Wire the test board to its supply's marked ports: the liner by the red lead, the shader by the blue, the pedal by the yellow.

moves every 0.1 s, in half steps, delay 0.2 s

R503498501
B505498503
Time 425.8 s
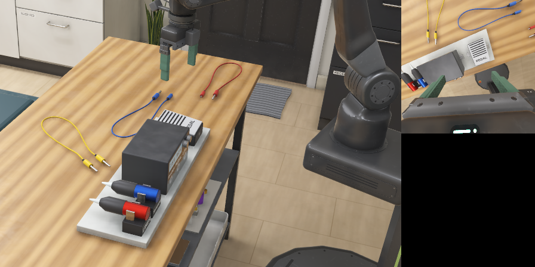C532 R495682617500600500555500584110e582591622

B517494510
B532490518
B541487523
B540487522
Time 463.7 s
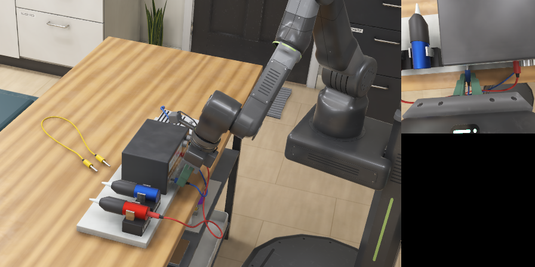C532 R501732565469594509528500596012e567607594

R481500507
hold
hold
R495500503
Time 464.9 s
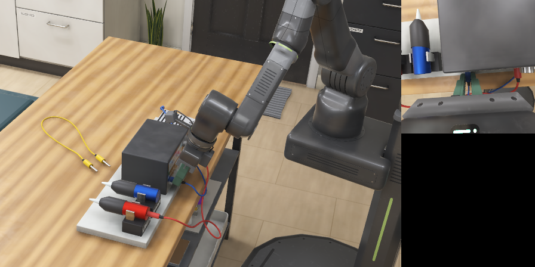C532 R499732566467594509528500596012e567607594

hold
R500498500
hold
hold
R501498502
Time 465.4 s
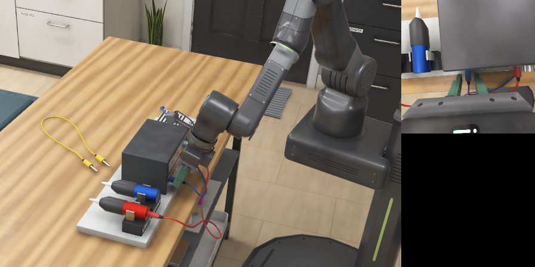C532 R499732566468594509528500596028e567607594

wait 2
R515478498500500500503
R528454493500502500504
R536424491501506502500
R535404493501512502500
R524388502500520500500
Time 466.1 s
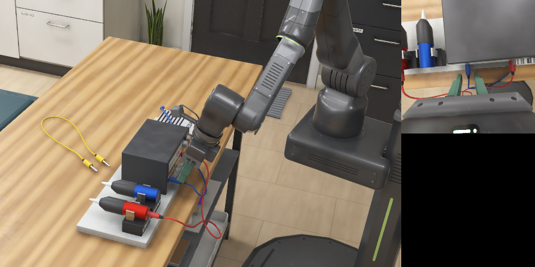C532 R504724564467594510530500595032e573602597

R507384517500528500500
R492398546500536500500
R485420578500540500500
R478454605500540500500
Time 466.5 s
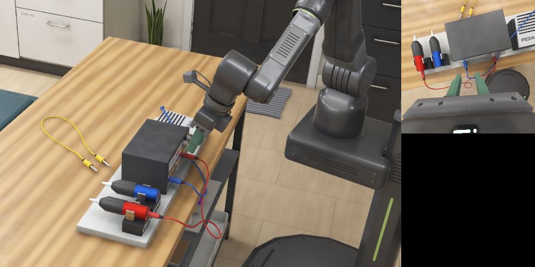C532 R506701568469594516548500588032e582593607

R474482619500538500500
R474498623502540499500
R475500625502542499500
R475500625500544500500
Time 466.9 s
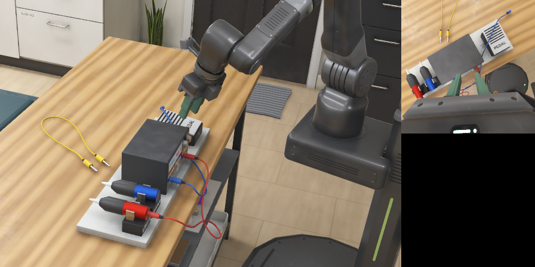C532 R501695592476594524571500570032e581590618

R475500625500546500500
R477500624501548502500
R476500622503548501500
R476500622502544499500
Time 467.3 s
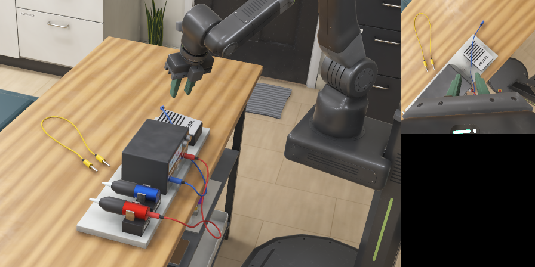C532 R496695618485594530590500543032e577589626

R476500622500542500500
R476500622501540502500
R477504620503538501500
R479528611502534499500
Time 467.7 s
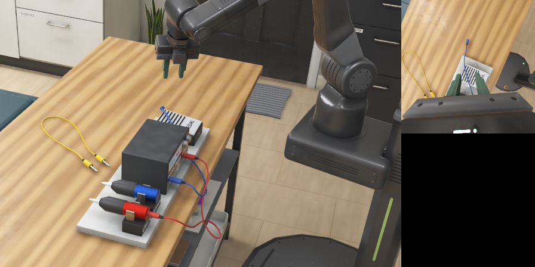C532 R490695643496594533599500513032e570590633

R481556599500530500500
R484584581501524502500
R489600562501520502500
R494606545501516502500
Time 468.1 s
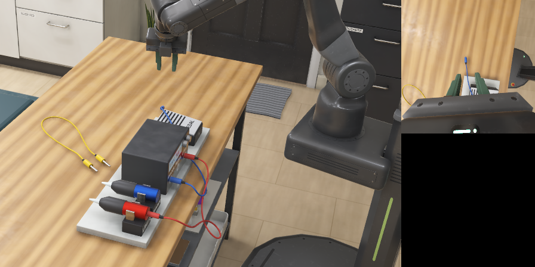C532 R486709666504594534599500488032e558596640

R495602535501512502500
R496582525500508500500
R498556517500506500500
R501526509
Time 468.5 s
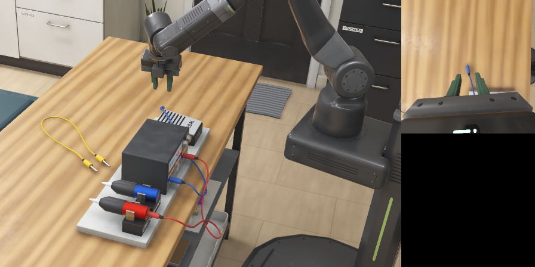C532 R484728673507594533598499480032e544606643

hold
hold
hold
hold
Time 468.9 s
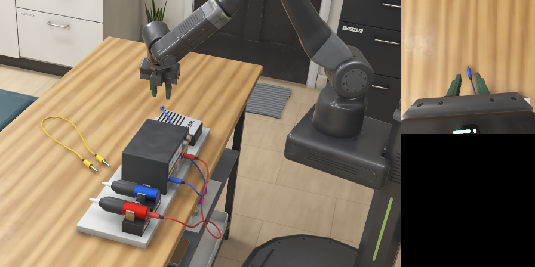C532 R484730674507594533598500479032e542608643

hold
R504498500
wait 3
R503502501490498503500
R503504501480494505497
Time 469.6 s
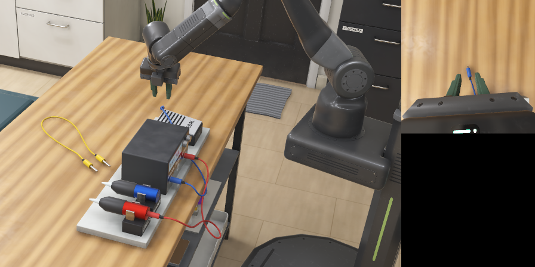C532 R484730673507594533598500479032e542608643

R505504504471490505500
R505504501466488506500
R505502501466490506500
R503506501468490505500
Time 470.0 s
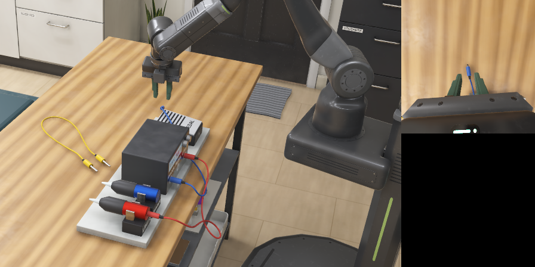C532 R485732674502599515599500485029e544606649

R503522501472490504500
R503538501478492501500
R504542500487496501500
R503534501
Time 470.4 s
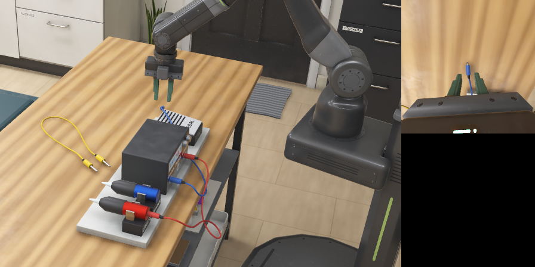C532 R485736674500600495600500492029e542608655

R504518500
hold
R502500499
R500500500500500500471
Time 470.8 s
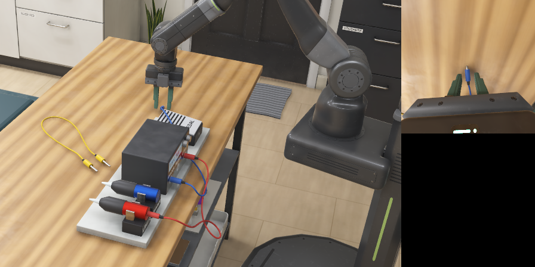C532 R485741674499600493600500492029e540610656

hold
R503498501
hold
hold
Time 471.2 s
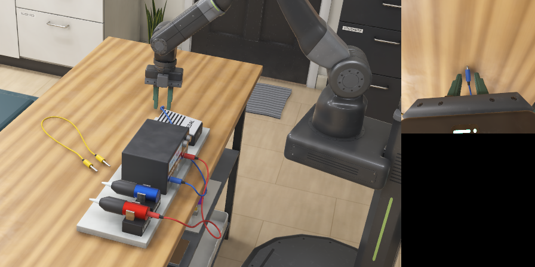C532 R485741674499600493600500492027e539611656

hold
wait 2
R502472496
R505442493502496499500
R510410485503492501500
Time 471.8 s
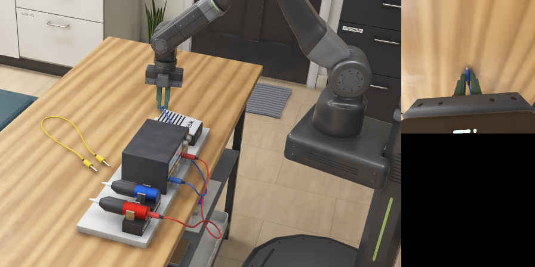C532 R485740674500600493600500492010e541609656

R518394476504488500500
R535392461507480500500
R554406446509470499500
R572428433512462500500
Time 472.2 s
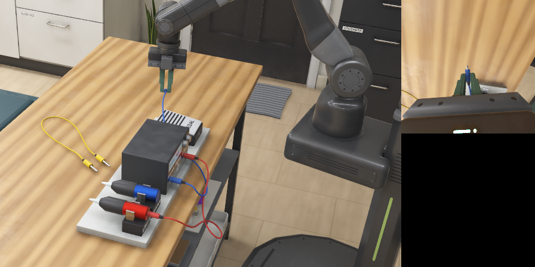C532 R489719668500600496600500502010e555598651

R583448424513456502500
R587460420513454502500
R585464416512454505500
R579470408512456505500
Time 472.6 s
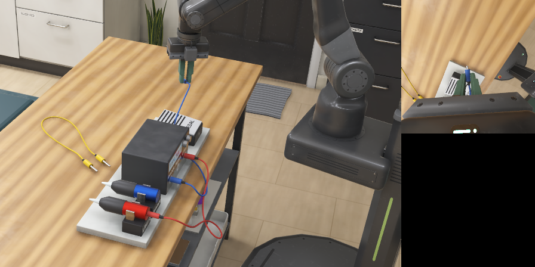C532 R505707653498600506595500532010e576587643

R572476401510456506500
R557484391510458506500
R546492383508462507500
R531500378506466506500
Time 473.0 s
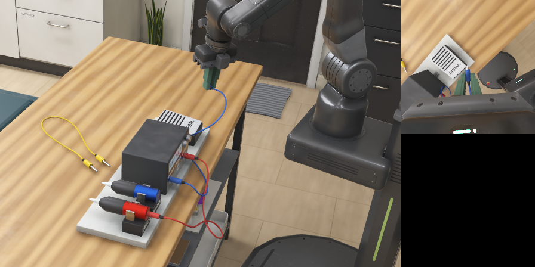C532 R521701629489598514577500564010e593582638

R519506376503468505500
R506512374503472505500
R496518373503476505500
R491520372503478505500
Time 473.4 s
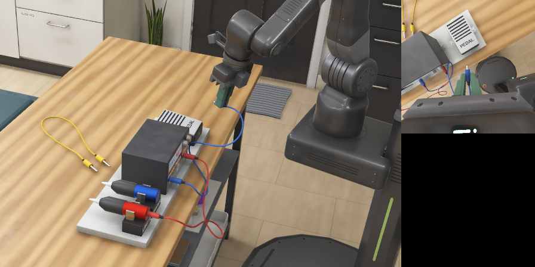C532 R525702606482597515563500578010e595583630

R489522373503480505500
R487522374500480504500
R486522372500480504500
R484522373501478506500
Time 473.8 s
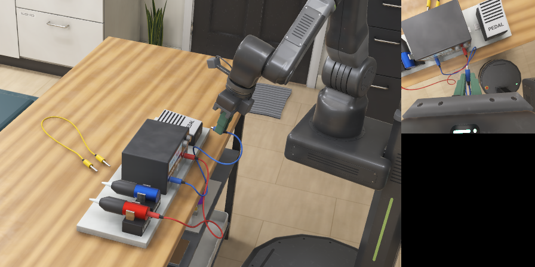C532 R523707579476596514550499587010e589588614

R484524373501478506500
R479530376501480506500
R468538385500482504500
R448552414498486504500
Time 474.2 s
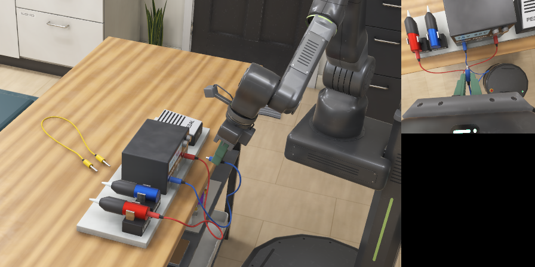C532 R520712552470595512535499593010e585597597

R427562450498492504500
R421558483
R424544505
R437528515
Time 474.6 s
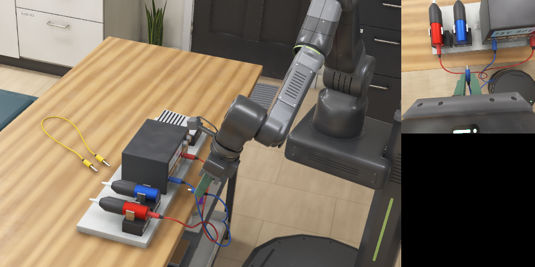C532 R507723539468594510529500596010e575610585

R453518515500500500500
R474510511
hold
hold
